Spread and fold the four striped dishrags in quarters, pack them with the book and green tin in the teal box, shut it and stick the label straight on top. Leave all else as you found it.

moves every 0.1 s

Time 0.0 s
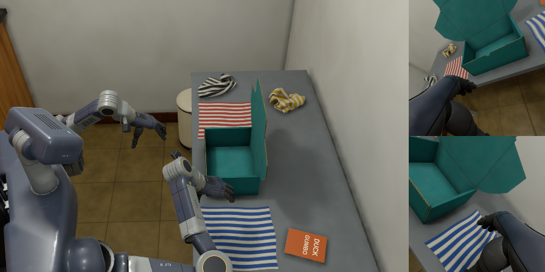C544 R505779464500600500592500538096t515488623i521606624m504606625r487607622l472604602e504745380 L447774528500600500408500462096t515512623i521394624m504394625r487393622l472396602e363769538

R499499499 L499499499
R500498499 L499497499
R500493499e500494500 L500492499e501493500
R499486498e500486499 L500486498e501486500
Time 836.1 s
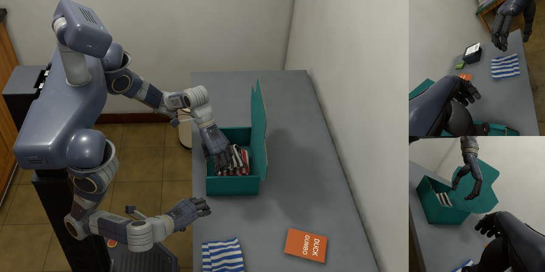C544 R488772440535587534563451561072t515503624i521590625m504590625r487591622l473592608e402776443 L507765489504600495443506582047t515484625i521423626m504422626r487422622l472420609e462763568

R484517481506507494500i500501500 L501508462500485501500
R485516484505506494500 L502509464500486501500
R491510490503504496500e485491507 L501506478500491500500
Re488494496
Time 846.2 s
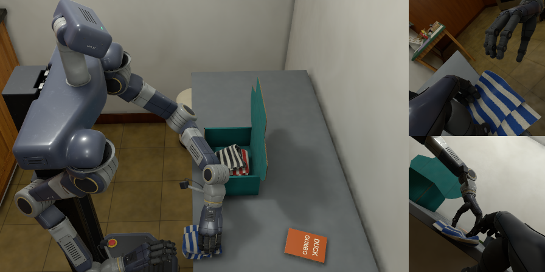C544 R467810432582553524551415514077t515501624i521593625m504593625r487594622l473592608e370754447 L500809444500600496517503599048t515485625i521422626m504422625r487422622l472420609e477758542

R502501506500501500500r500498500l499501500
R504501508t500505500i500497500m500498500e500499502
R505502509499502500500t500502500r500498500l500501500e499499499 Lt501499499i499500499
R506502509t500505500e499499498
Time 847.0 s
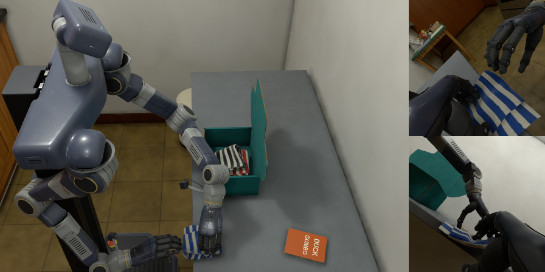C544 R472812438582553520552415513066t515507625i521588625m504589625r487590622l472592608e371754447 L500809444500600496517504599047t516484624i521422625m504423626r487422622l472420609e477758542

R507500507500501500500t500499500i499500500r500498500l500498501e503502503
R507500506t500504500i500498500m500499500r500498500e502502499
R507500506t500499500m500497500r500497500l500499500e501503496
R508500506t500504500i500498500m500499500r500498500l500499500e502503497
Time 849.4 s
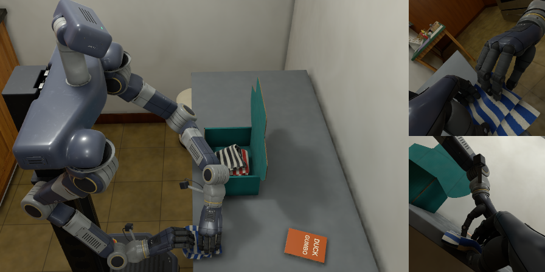C544 R485810445582553520552415513020t515529624i521563626m504564625r488563622l472565610e374758447 L500809444500600497517504599047t515484624i521422626m504422625r487422622l472420609e477758542

Rt500502500i500495500m500496500r500497500l500496500 Lm500500501
Rt500503501m500495500r500498500 Lt499499501
R499499500t500502501m500496500
Rm500499500r500499500
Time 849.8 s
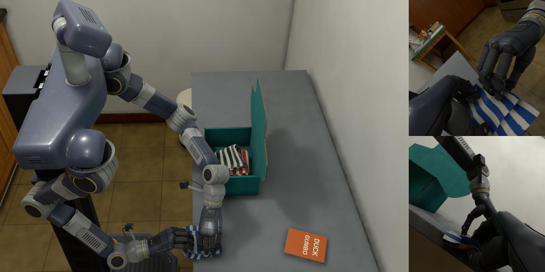C544 R485810445582553520552415513012t515532625i521559626m504560625r488559622l472561610e374758447 L500809444500600496517504599047t515484624i521422626m504422626r487422622l472420609e477758542

Rt500507498i500494499m500497499r500493500l500494500 Li500500499
Rt501513496i500491498m500496499r500493500l500493500 Lt500499500
Rt501514495i499490497m500495498r500494500 Lm501500500
Rt501514495i499491496m500496498l500497499
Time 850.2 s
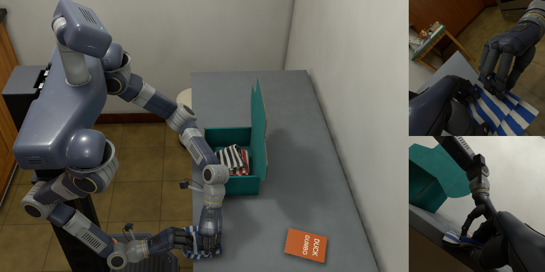C544 R485809445582553520552415513003t515538623i521555625m504557625r487553622l472554610e374758447 L500809444500600496517504599047t515484625i521422625m504422626r487422622l472420609e477758542

Rm500496498r500498500 Li500500501
R499499501l500499500
Ri500491497 Lm500500499
R499499500m500497499
hold
Rt501513495 Lt499500500m499500500
Ri499490496m501496499
hold
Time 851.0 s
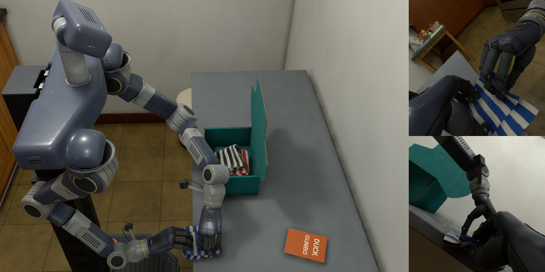C544 R485809445582553520552415513002t515539623i522555625m504556624r487551622l472553609e374757447 L500809444500600497517503599047t515484625i521423626m504422625r487422622l472420609e477758542

L500497501
Rr500499500l500499500 L501491502i500500499
R499499500t503513496 L502485503
L502481504
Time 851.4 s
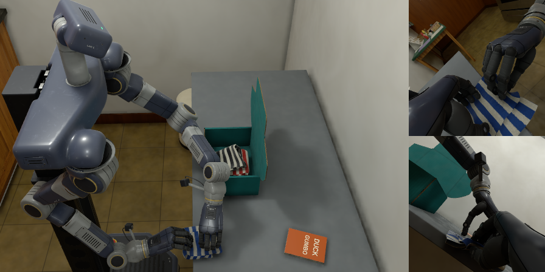C544 R485809445582553520552415513001t514539623i521555625m505555625r487551622l472552609e374757447 L500806445500600496517504599047t514484625i521423625m504422625r487422622l472420609e478757543

R499498501 L501479505t501500500i500500501
R499497501i499489496r500499499 L501477507
R499496500m500496498 L501474511
R500495499e500499504 L501472514500499500500e505491513
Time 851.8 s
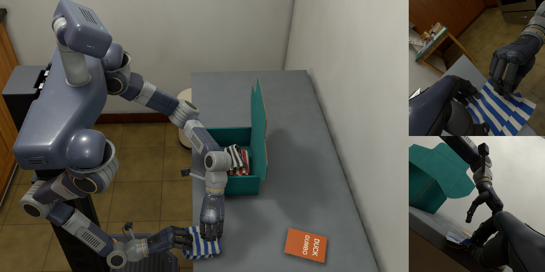C544 R485808445582553520552415513001t514539623i522555625m505555625r487550622l472552609e373757447 L501795448500600496517504599047t515484625i521423626m504422625r487422622l472420609e480755546

R500493499500498500500t503513495r500499500l500499500e501499504 L501470519499498500500
R500490499500497500500e499499501 L500467525499496501500
R500488498500496500500 L499466531498494501500
R500486498500495500500 L499467534498493500500
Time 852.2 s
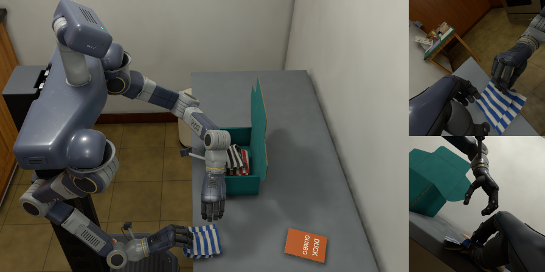C544 R485804445581554523552416515001t514539623i522555625m505555625r487550622l472551609e373756447 L502781459500600494511506599047t515484625i521423626m504422625r487422622l472420609e479753556

R501485498500494500500 L499470537498493500500
R501485498500494500500 L499473539498492501500
R501485498500494500500 L498478539498492501500e483501528
R501486499500494500500 L498483539498493501500
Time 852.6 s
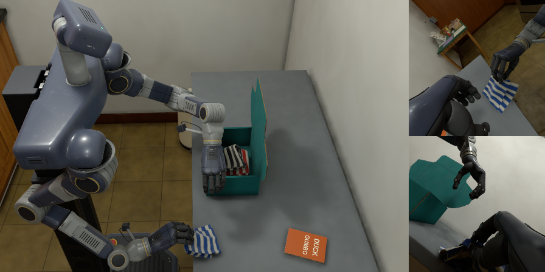C544 R486798444578554531550416519001t514539623i522555626m505555625r487550622l472551609e371756442 L502769476501600490498510600047t515484625i521423626m504422625r487422622l472420609e473754569

R501487499500495500500 L497488539499493501500
R502489499499495501500 L496492539499493500500
R501489499499495501500 L495493540499494500500
R501489500500495500500e499500486 L493493541499494500500e469506520
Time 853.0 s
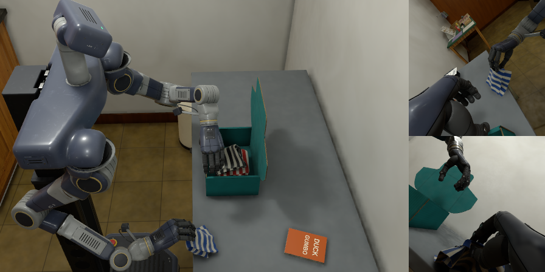C544 R486792444575555536549417524001t514539623i522555626m505555625r487550622l472551609e370756437 L501765494501599488488512598047t515484625i521423626m504422625r487422622l472420609e461757578

R502490499500495501500 L491494542499493500500e467506518
R502490499499495501500 L490494542499493500500e465507514
R502489500499495501500 L491495543499493500500e465507511
R502489500499495501500 L491496544499493500500
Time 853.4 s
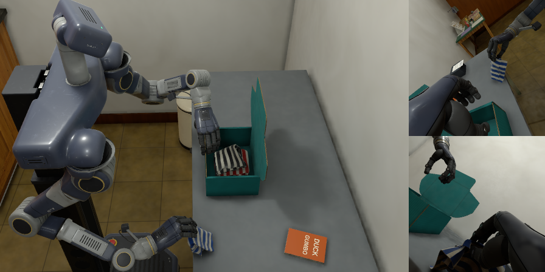C544 R487788444571557542549418529001t514539623i522555626m505555625r487550622l472551609e371756430 L497762513504599485477515596047t515484625i521423626m504422625r487422622l472420609e445760585

R502490499499495502500 L490496545499494500500
R503489498499495502500 L491496545500494500500
R503489499499494502500 L492497544500495500500
R503489499499494502500 L494498544499495500500e476499504
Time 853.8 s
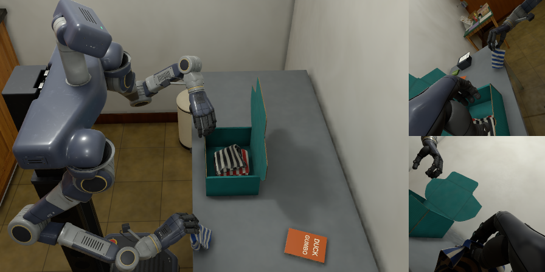C544 R489784444565560547549420535001t514539623i522555626m505555625r487550622l472551609e372757424 L494761533506599484468517593047t515484625i521423626m504422625r487422622l472420609e431763586

R504488499498494501500 L496499544499496500500e479497505
R504488500498493501500 L497500544500496500500e484496505
R505487501498493502500 L498500544500497500500e488495506
R506486502498493502500 L498499545499497500500e490494507
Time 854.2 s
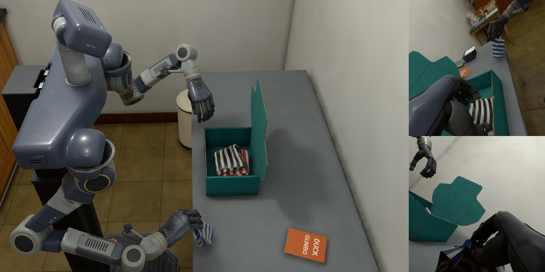C544 R491778444558563551547422542001t515539623i522555625m505555625r487550622l472551609e376759416 L493761553507598483463518591047t515484625i521423626m504422625r487422622l472420609e423762588

R506487503498493502500 L498499545499497500500e491492508
R507486504498492502500 L498500544499497499500e493491509
R508485505497492503500e520507477 L498500544500497499500
R508485506497492503500e523507477 L498500543500498500500
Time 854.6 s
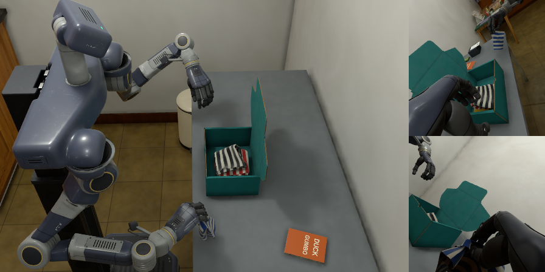C544 R494772446549567555544426551001t515539623i522555625m505555625r487550622l472551609e384762407 L493761573509598481459521589047t515484625i521423626m504422625r487422622l472420609e419758592

R508486506497491502500e526508481 L498499541500498500500e494481516
R509486506496491502500 L498499538e493479516
R508487506496492502500 L499500534e498483512
R508488506497492502500 L500501530e503488509
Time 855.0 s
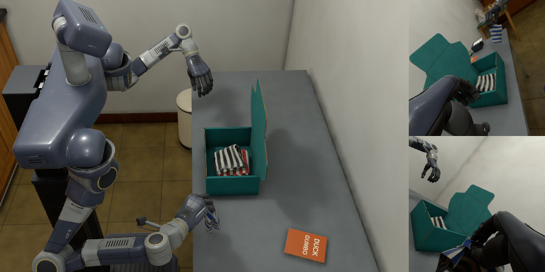C544 R497766449539572557539431560001t515539623i522555625m505555625r487550622l472551609e396765398 L492761590509598481457521588047t515484625i521423626m504422625r487422622l472420609e418750598

R508490506496492502500 L501502525e505490508
R507490507496493502500 L502503521e504490507
R506491506497494502500 L503503517e502488508
R504492505497495501500 L502503514e499486508
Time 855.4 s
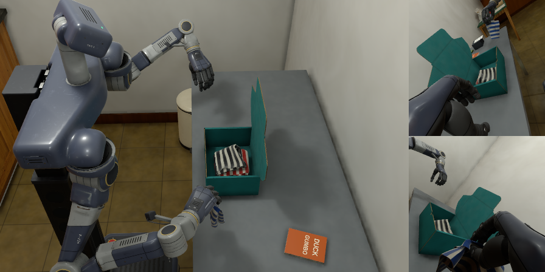C544 R501762452529577557535436568001t515539623i522555625m505555625r487550622l472551609e409766391 L494762601509598481457521588047t515484625i521423626m504422625r487422622l472420609e419745602

R503494505498496501500 L501502512e500490506
R503496504498497500500 L500501509e502495503
R501497501499498500500e509500498 Le502498501
R500499499
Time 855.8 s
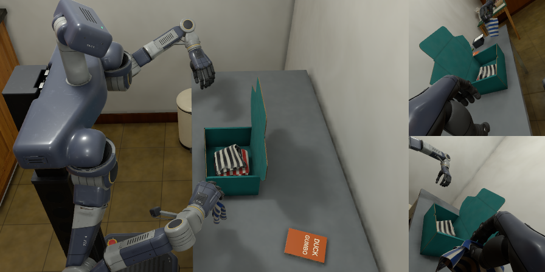C544 R502760454525579556532438572001t515539623i522555625m505555625r487550622l472551609e415764387 L494763605509598481457521588047t515484625i521423626m504422625r487422622l472420609e420742604

R499500499 L499500499
hold
hold
hold
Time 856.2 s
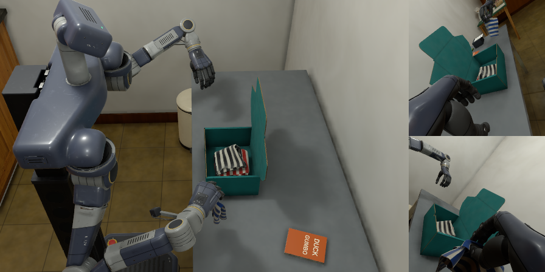C544 R502760454525579556532438572001t515539623i522555625m505555625r487550622l472551609e415765388 L494763605509598481457521588047t515484625i521423626m504422625r487422622l472420609e420742603

L499499498
R499500498
L499499498
hold
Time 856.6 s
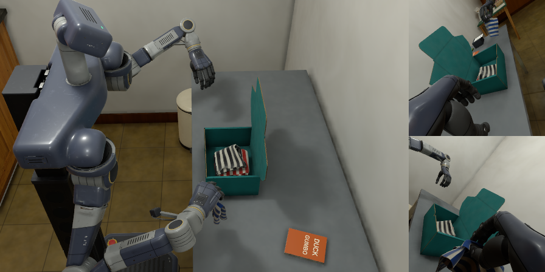C544 R502761454525579556532438572001t515539623i522555625m505555625r487550622l472551609e415765388 L494763604509598481457521588047t515484625i521423626m504422625r487422622l472420609e420742603

hold
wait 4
R496499502
R493498506
R491497510
